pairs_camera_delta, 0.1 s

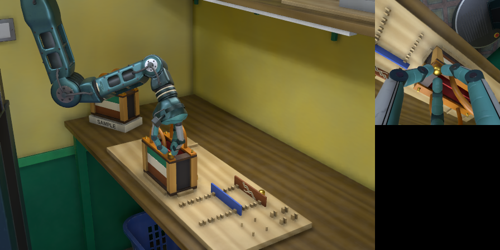R -50 69 1455, 0 92 39, -61 -31 73, 17, tips 0 -17 153, 14 8 153, -15 8 152. Base. Camera 813, -1 -92 -39

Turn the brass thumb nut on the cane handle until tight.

position x=+0 y=+1 z=+1 rotation rx=-0.1 ry=-16.6 rz=-7.0 grip=-8 thumb thumb_x=+0 thumb_y=+3 thumb_z=-1 index index_x=-3 index_y=-1 index_z=-2 middle middle_x=+3 middle_y=-2 middle_z=-1 | base forward=+0 left=+0 turn_left=+0.0
